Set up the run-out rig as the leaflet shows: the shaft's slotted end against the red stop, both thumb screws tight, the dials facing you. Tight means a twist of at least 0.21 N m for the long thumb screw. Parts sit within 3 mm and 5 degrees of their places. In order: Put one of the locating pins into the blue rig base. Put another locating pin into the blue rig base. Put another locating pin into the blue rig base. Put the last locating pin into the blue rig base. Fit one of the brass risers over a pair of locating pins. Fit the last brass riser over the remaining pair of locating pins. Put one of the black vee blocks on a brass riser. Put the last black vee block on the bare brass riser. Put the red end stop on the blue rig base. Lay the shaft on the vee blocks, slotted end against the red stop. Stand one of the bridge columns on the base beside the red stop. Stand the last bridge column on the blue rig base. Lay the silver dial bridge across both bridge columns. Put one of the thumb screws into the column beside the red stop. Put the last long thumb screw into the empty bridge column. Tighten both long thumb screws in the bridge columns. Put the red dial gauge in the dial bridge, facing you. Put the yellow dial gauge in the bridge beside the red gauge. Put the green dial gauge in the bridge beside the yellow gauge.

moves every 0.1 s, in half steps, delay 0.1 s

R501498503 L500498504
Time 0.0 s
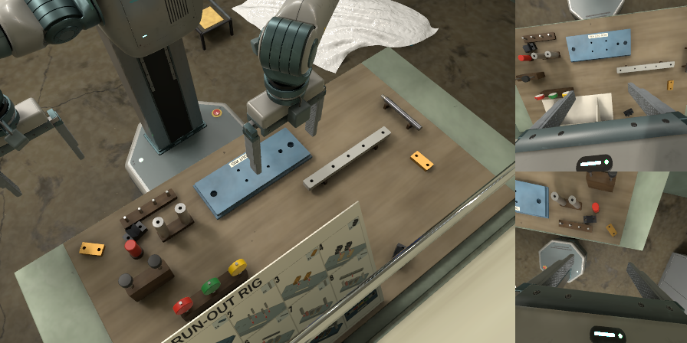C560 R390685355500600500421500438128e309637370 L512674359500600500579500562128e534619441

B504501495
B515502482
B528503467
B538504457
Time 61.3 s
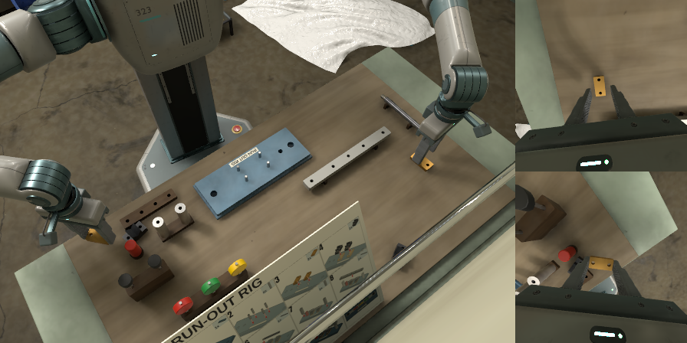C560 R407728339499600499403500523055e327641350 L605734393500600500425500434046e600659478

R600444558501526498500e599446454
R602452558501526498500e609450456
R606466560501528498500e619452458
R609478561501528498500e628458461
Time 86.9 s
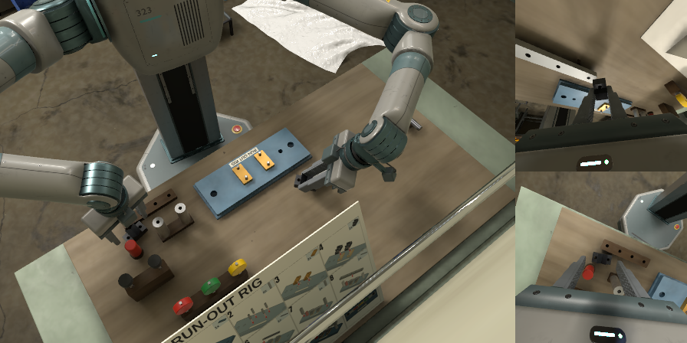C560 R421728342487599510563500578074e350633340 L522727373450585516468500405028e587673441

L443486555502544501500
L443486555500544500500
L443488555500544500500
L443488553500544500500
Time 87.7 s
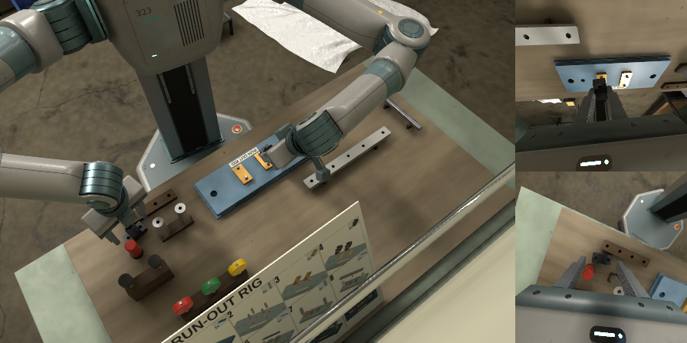C560 R421729342487599510563500578074e350633340 L502723391467585540423500436028e579672429

L489524513
L498522506
L499512502
hold
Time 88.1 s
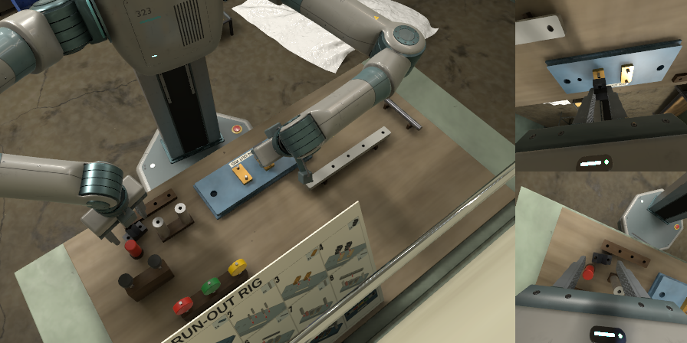C560 R421729342487599510563500578074e350633340 L500728394469585543419500441028e578675428

hold
hold
L501498503
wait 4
L501498503
hold
hold
L501500503
L501502503
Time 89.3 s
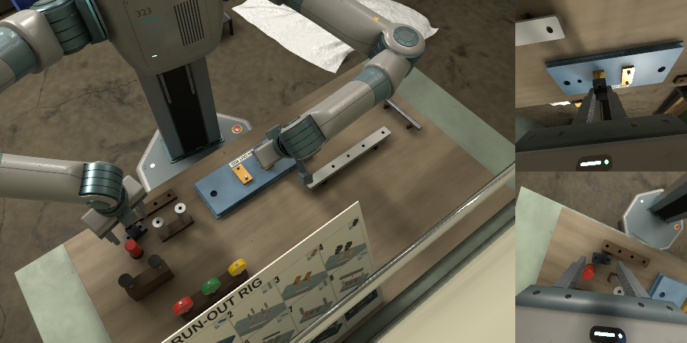C560 R421729342487599510563500578074e350633340 L500728394469585543419500441028e578675428

L501506503
L499510502
L499510502
L499510502
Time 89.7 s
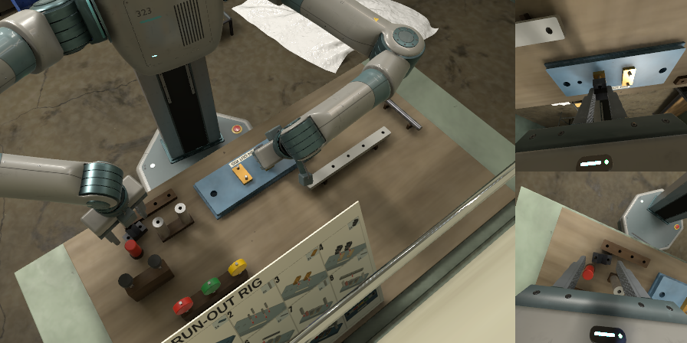C560 R421729342487599510563500578074e350633340 L500730394469585543419500441028e578677428

L501510503
L501512503
L501510503
L499508502
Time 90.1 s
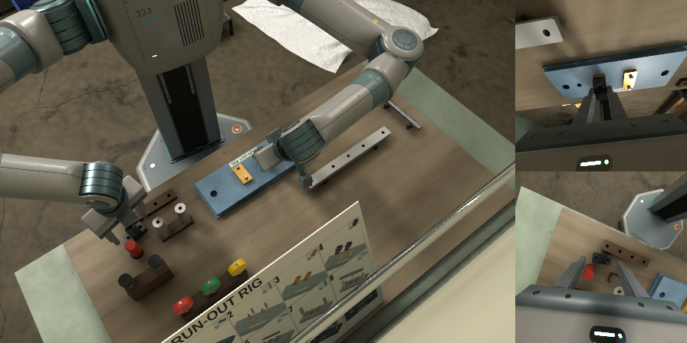C560 R421729342487599510563500578074e350633340 L500733394469585543419500441028e578678428

L499504502
hold
hold
L501498503500500500500
hold
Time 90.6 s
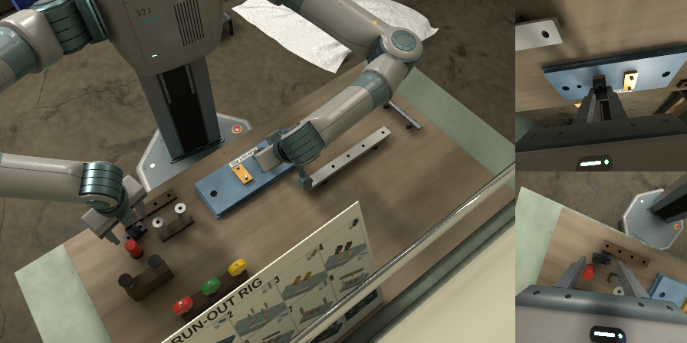C560 R421728342487599510563500578074e350633340 L500733394469585543419500441028e578678428

hold
hold
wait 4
R501510503500502500500 L501498503500500500515
R503522503500504500500
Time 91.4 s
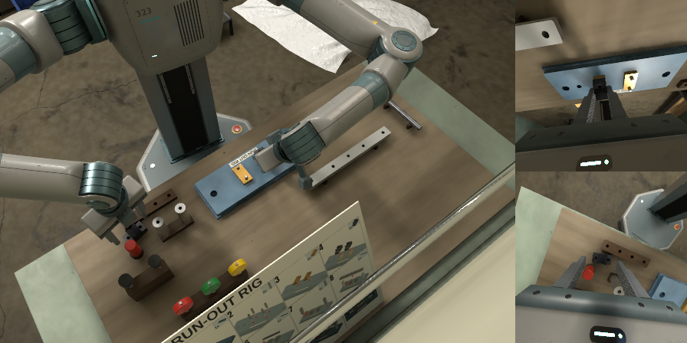C560 R421729342487599510563500578074e350633340 L500733394469585543419500441030e578678428

R502534505502506501500 L499490502
R503540503 L499478502
R503544503500504500500 L499458502
R500542504 L503444503498498499500
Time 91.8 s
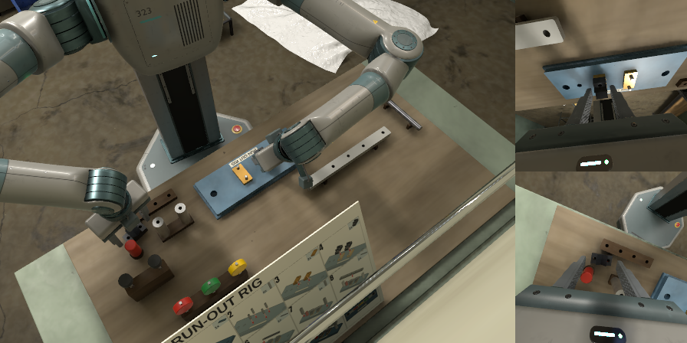C560 R421735342487598512565500576074e351637338 L500731394469585543419500441043e578677428

R501534503 L518444509496482499500
R499524502 L537458516495462496500
R501512503 L562478524495440492500e567476600
R500504504500500500472 L579492528494424489495e573478629
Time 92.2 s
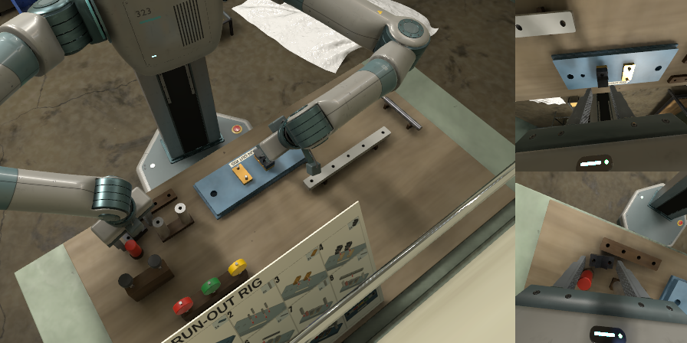C560 R421741342487598512566500575074e352640338 L504722395465586536429500430043e585672438

L589500532497414486500e571478645
L592502533497410486500
L595504532499408485500
L597504533500410483500
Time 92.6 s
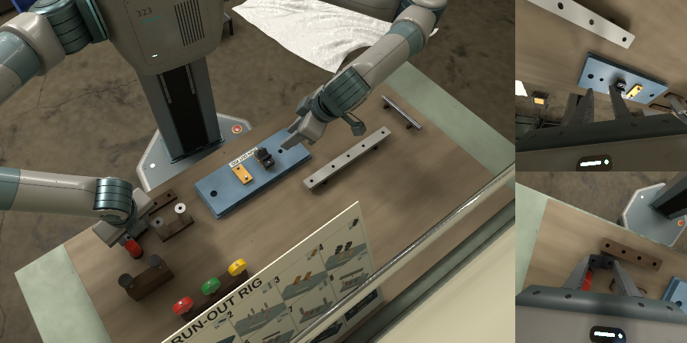C560 R421742343487598512566500575056e352641338 L520722400459591512476502403038e597668466

L599504533502410484500
L599504533503410482500
L600504536504410484500
L599504538506410485500
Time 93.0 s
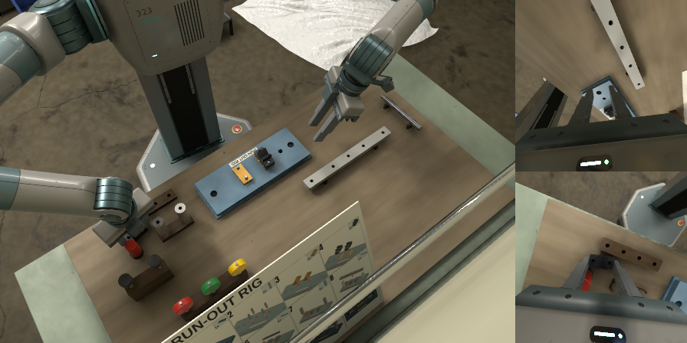C560 R421742343487598512566500575056e352641338 L539723406468594491534503406038e601665489

L601504539509410488500e498482589
L600502540514410490500
L599502542517410494500
L599504544519410496500
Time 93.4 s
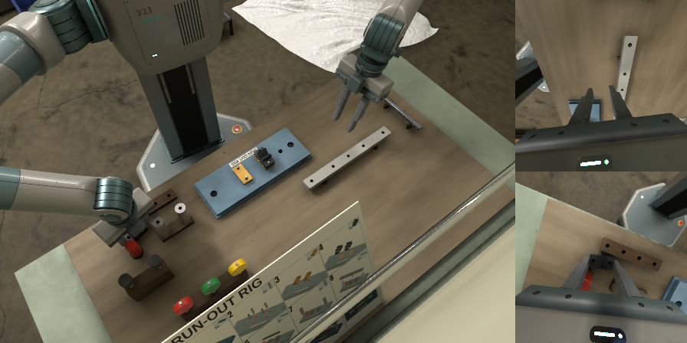C560 R421742343487598512566500575056e352641337 L557724413483597483580504440038e600662505

L598504546519410496500
L598504546519410496500
L595502547519410496500
L594502546519412496500
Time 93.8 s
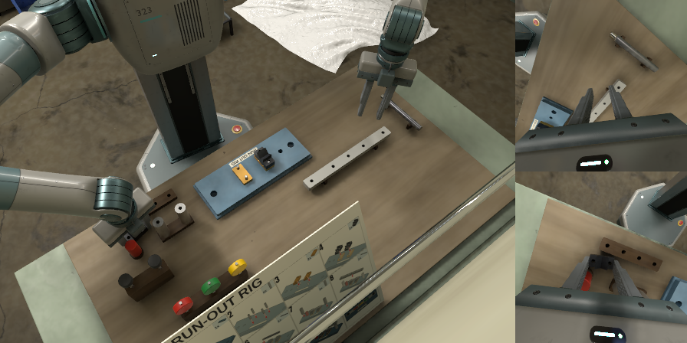C560 R421742343487598512566500575056e352641337 L576725421493599488600507494038e599661514

L588502544519418496500
L577504538517426496500
L563506532512440496500
L546508524510454497500
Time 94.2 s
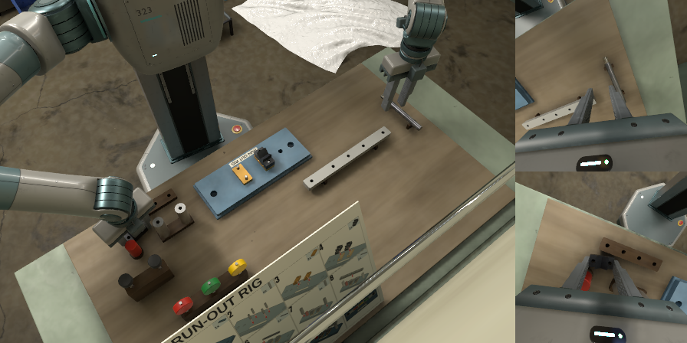C560 R421742343487598512566500575056e352641337 L591726429498600497590503544038e598661516

L528512517505472498500
L512514509503486497500
L503512503
hold
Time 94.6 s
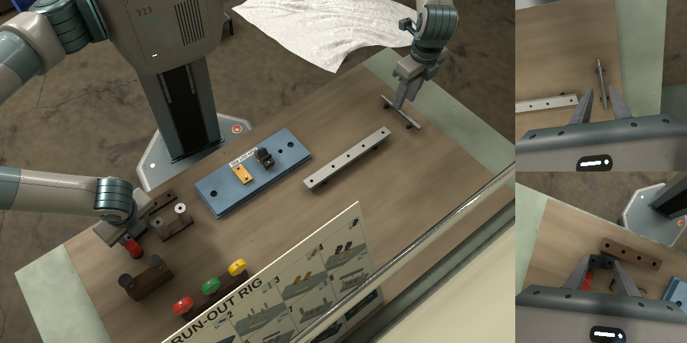C560 R421742343487598512566500575056e352641337 L597729432500600500581500559038e598662517

L497500501500500500500
hold
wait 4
L496496499
hold
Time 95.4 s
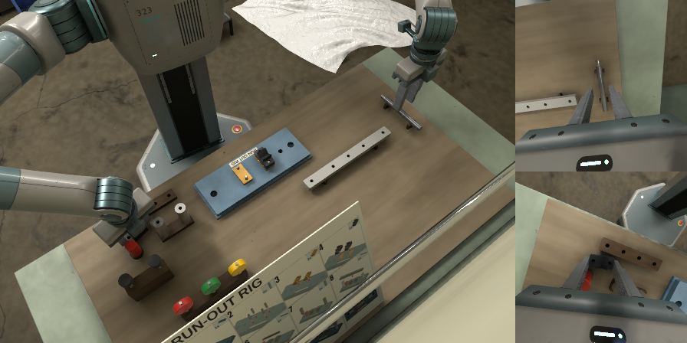C560 R421742343487598512566500575056e352641337 L597729431500600500581500559038e598662517

hold
hold
R500486500
R500472500
R499456502e500472506
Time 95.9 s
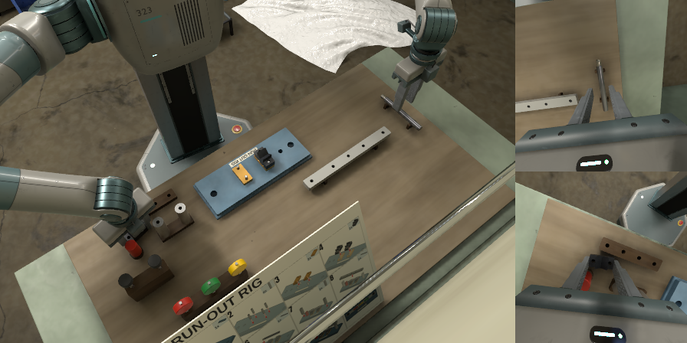C560 R422741342487598512566500575056e352640338 L596729431500600500581500559038e598662517

R497446501 Le501494496
R497440501
R499440502
R499442504
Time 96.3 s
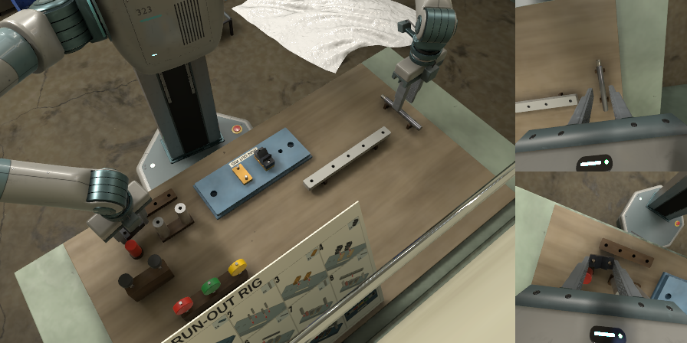C560 R422731342487599511566500575056e351634339 L596729431500600500581500559038e598661517

R503440503500498500500
R512436509500492500500
R525438518499484502500
R546456530499472502500
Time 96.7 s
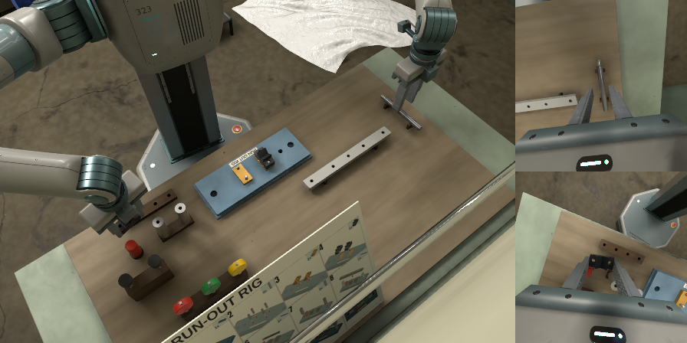C560 R423721343487599511563500577056e351628341 L596729431500600500581500559038e598661517

R562478541500462500500
R570492546500458500500e586482483
R572496547500456500500e591482486
R572496547500456500500e597486488
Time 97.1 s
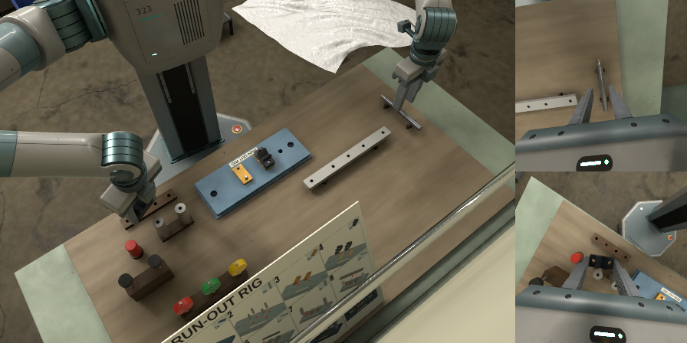C560 R434717350484598507544501590056e366624338 L596729431500600500581500559038e598662516

R572496547501456498500e596492490
R572500547501456498500e595496491
R572502547501456498500e598498497 L497498501
R572504547500456500500e599500499
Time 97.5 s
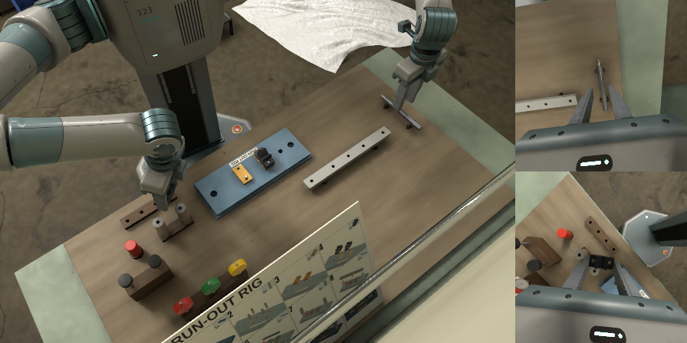C560 R448717359483598502517501599056e384623336 L596729431500600500581500559038e598661517

R573504545500456500500e597502503
R573508545500456500500e599506506
R572512547503456499500e595508509
R572514547503458499500
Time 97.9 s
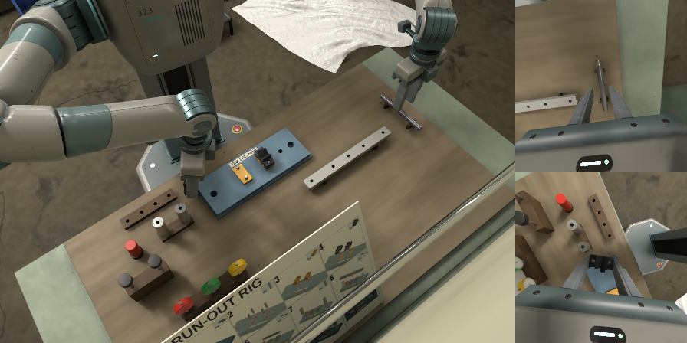C560 R462718367482598497488501599056e403623338 L597729431500600500581500559038e598662517

R572516547501458498500
R575516546501456498500
R573516545500456500500
R569516544500458500500
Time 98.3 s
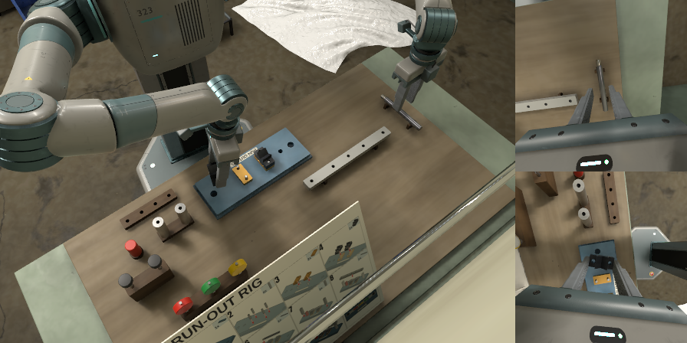C560 R476722375483598493462500592056e420626341 L597729431500600500581500559038e598662517

R562516541499462497500
R544522530499472497500
R525528518501484498500
R510530508
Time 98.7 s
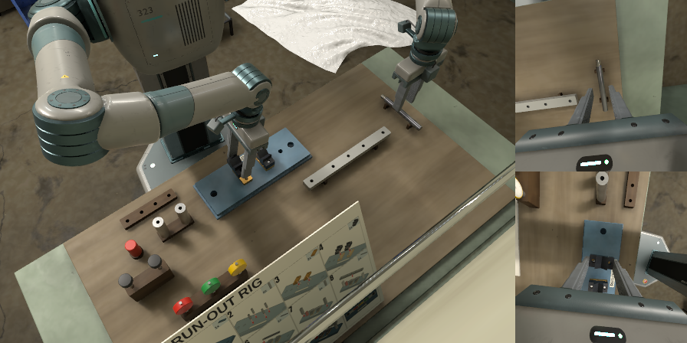C560 R487726382486598490442500582056e431630344 L597729431500600500581500559038e598662516

R501522503500498500500
R497512501
hold
hold
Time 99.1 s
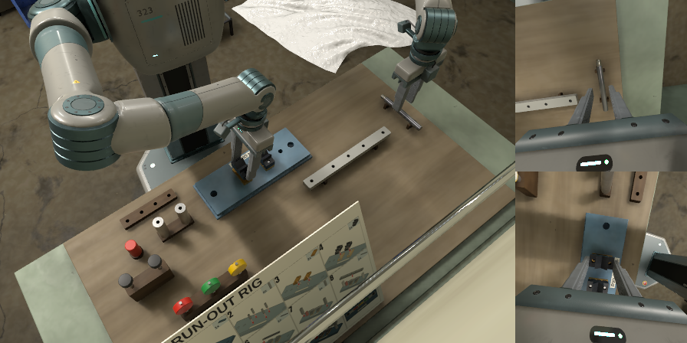C560 R487730382486598490441500581056e432632344 L596729431500600500581500559038e598662516

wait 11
R496498500
R496500500
R496504500e502500501
R497506501e506502502
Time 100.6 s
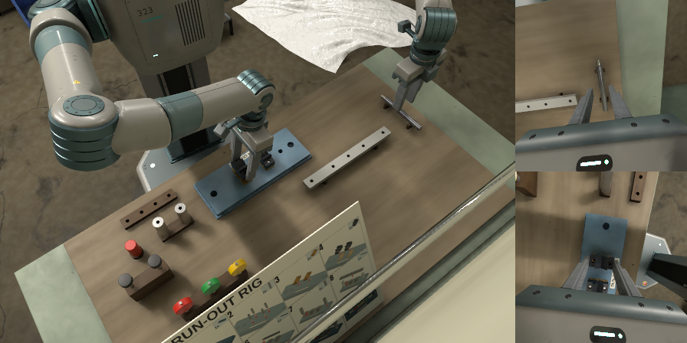C560 R487730382486598490441500581056e432633344 L596729431500600500581500559038e598662516

R497508501e506502502
R497508501e504508500
R497508501e504508500
R497508501
